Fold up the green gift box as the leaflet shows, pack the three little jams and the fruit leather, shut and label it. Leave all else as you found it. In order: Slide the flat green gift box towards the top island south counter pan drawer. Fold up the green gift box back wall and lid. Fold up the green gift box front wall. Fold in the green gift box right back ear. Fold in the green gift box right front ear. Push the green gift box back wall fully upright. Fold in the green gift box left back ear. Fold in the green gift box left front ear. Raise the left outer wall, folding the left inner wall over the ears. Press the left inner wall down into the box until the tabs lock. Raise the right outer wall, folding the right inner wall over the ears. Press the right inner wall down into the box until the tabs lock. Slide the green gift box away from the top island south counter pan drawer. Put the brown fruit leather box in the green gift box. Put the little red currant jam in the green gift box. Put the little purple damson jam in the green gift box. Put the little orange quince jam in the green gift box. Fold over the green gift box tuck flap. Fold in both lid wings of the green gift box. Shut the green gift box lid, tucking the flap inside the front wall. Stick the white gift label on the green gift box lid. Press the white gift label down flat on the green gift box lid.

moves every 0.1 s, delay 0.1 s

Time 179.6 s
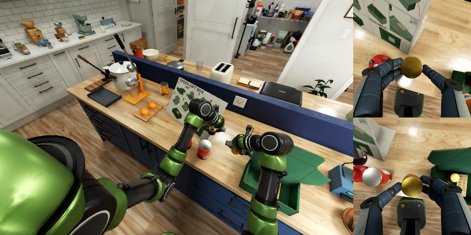C545 R574651346515591538593500464036t500472645i512525646m488524647e566654253 L550650376514591538593500464036t500527645i512474647m488474647e485648303 E525545

B469459470
B472462473
B475466476
B478470478
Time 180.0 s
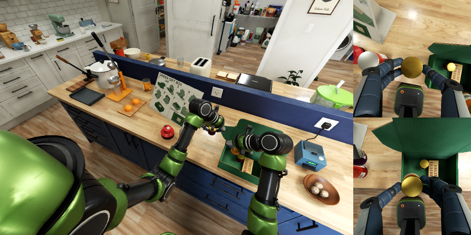C545 R574651346515591538593500464036t500472645i512525646m488524647e566654253 L550651377514591538593501464036t500527645i512474647m488475646e484648303 E525545

B482474481
B485479485
B488484489
B492489492
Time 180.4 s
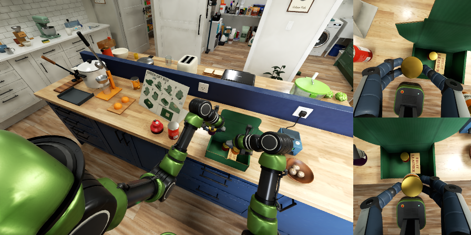C545 R574651346515591538593500464036t500472645i512525646m488524647e566654254 L550651377514591538593501464036t500527645i512474647m488475646e484648303 E525545

B496494495
hold
hold
hold
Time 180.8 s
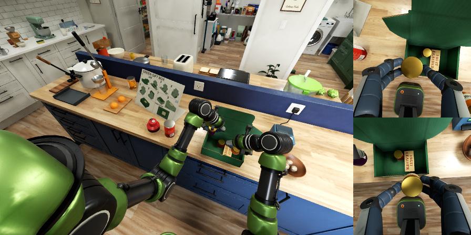C545 R574651346515591538593500464036t500472645i512525646m488524647e566654254 L550651377514591538593500464036t500527645i512474647m488475646e484648303 E525545

hold
hold
hold
hold
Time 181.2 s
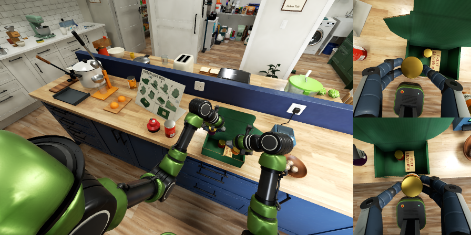C545 R574650345515591538593500464036t500472645i512525646m488524647e567654252 L550651376514591538593500464036t500527645i512474647m488475646e485648302 E525545

hold
hold
R498517496493501503500 L514514500
R497535492487501506500 L529529501500501500500
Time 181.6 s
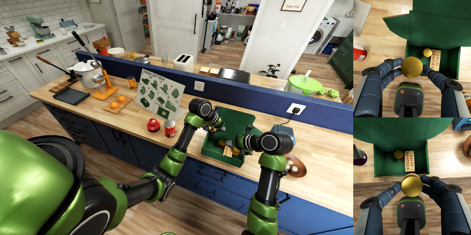C545 R574651346515591538593500464036t500472645i512525646m488524647e567654253 L550651376514591538593500464036t500527645i512474647m488475646e485648302 E525545

R497550490482502508500 L537544501500502500500
R497551490481502508500 L533550501
R498536492486501506500 L522552500
R498518495 L510551500501501499500
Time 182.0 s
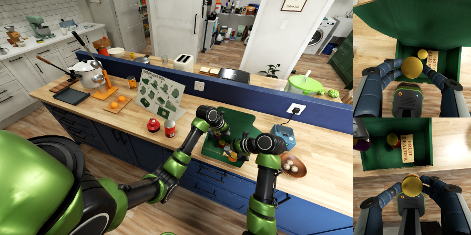C545 R573665343508597521593500462036t500472645i512525646m488524647e567654252 L560663377515592537593500463036t500527645i512474647m488475646e487648301 E525545

L502549499
L499545498
L499538498
L499532498
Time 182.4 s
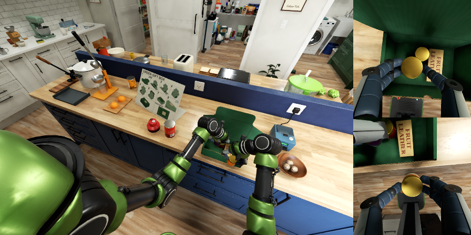C545 R573669341506599514592500462036t500472645i512525646m488524647e567654252 L563680378515591538592500462036t500527645i512474647m488475646e486650297 E525545

L500523499
L499517499
L499513499
L499512499
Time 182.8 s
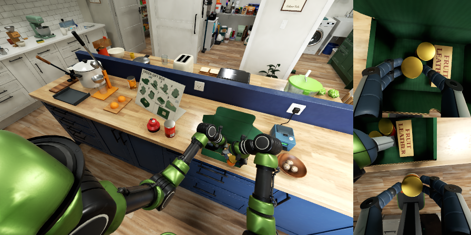C545 R573670342506599514592500462036t500472645i512525646m488524647e567654252 L563689377516591538592500462036t500527645i512474647m488475646e484651296 E525545

L499508499
hold
hold
hold
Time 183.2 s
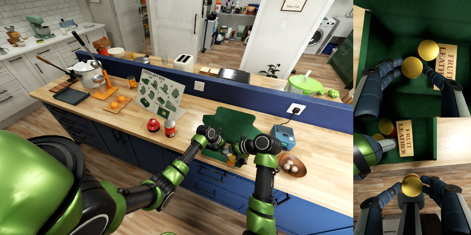C545 R573669342506599514592500462036t500472645i512525646m488524647e567654252 L563693378516591538592500462035t500527645i512474647m488475646e484651295 E525545

hold
hold
R500499500 Lm500506499
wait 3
Lt500493498i500506498m500505499
Lt500498500i500502500m500502500
Lt500501500i500499500m500499500
Lt500502500i500498500m500498500
Lt500503500i500497500m500497500
Lt500504500i500496500m500496500
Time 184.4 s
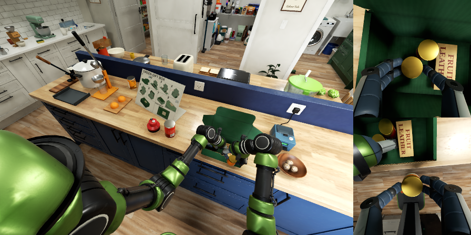C545 R573669342506599514592500462036t500472645i512525646m488524647e567654253 L563693378516591538592500462039t500529646i512472647m488473646e484651296 E525545

Lt500504500i500496500m500496500
hold
hold
hold
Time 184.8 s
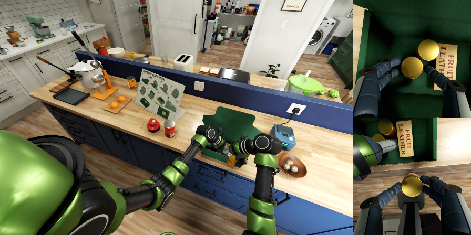C545 R573669342506599514592500462036t500472645i512525646m488524647e567654252 L563693378516591538592500462048t500533646i512468647m488469646e484651295 E525545

hold
L500494499
L500487499
L500475499
L499466499
Rt500507499i500492497m500493498 L497459500
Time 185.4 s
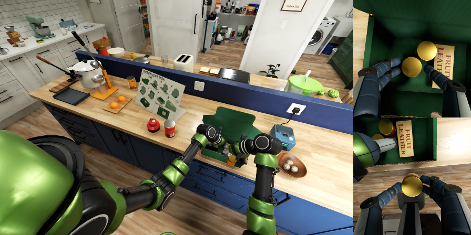C545 R573669342506599514592500462036t500472645i512525646m488524647e567654252 L563689377516591538592500462048t500533646i512468647m488469646e484651296 E525545

R498499502 L493456502
R494499520 L478461509
R490499541 L462469517
R486499557 L448480523
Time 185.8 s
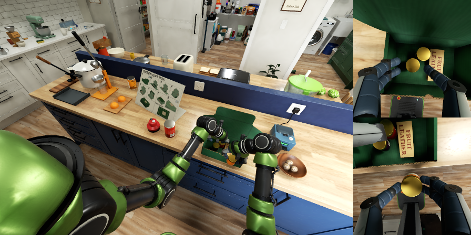C545 R573670344506599514592500462036t500471646i512524646m488524646e567653254 L560676379516591538592500462048t500533646i512468647m488469646e485650298 E525545

R485501561 L442487526
R488510548 L440492527
R492522531 L444494525
R496533514 L460496516
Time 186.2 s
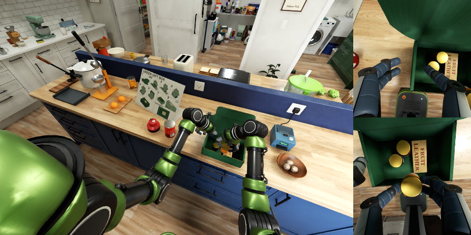C545 R568671362506599514592500462036t500471646i512524645m488524646e567645267 L542670386516591538592500462048t500533646i512468647m488469646e479650300 E525545

R499540504 L479498507
R500538500
R501533498
R500525499
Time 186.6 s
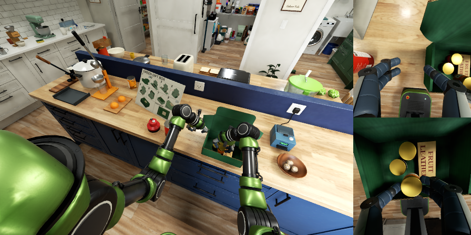C545 R567683366506599514592500462036t500471646i512524645m488524646e567645268 L532670391516591538592500462048t500533646i512468647m488469646e475650302 E525545

R500518499
R500514499
R500511499
R500508498
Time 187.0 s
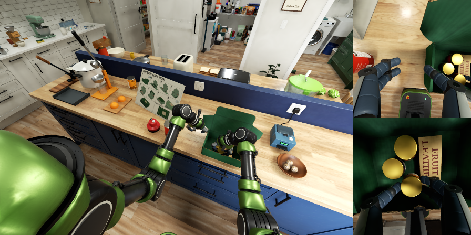C545 R567691366506599514592500462036t500471646i512524645m488524646e566646266 L532670391516591538592500462048t500533646i512468647m488469646e475650302 E525545

hold
hold
L500499499
hold
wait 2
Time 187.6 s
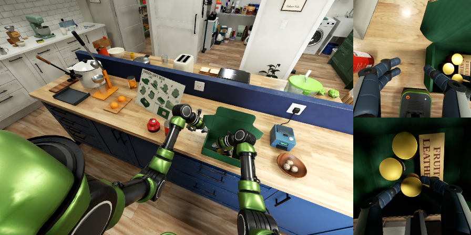C545 R567693366506599514592500462036t500471646i512524645m488523646e566646266 L532670391516591538592500462048t500533646i512468647m488469646e475650302 E525545

hold
L501499499
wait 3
Rt500507499i500495499m500496499
Rt500502500i500498500m500499500
Rt500499500i500501500m500501500
Rt500498500i500502500m500502500
Rt500497500i500503500m500503500
Rt500496500i500504500m500504500
Ri500506500m500507500
Rt500498500 L500499499
